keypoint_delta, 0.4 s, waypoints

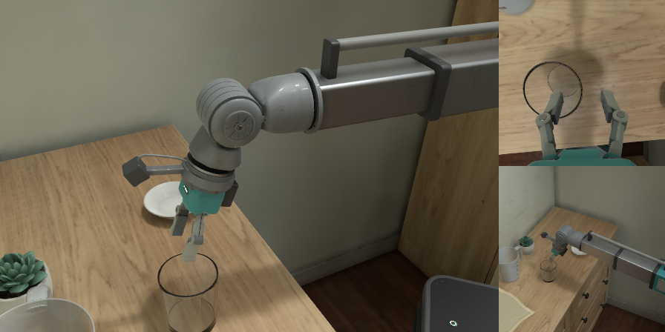R -85 441 488, -32 94 -13, -38 0 92, 45. Camera 554, 1 54 84, 100 -1 0

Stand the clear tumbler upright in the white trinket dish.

R500539499500499501500499501
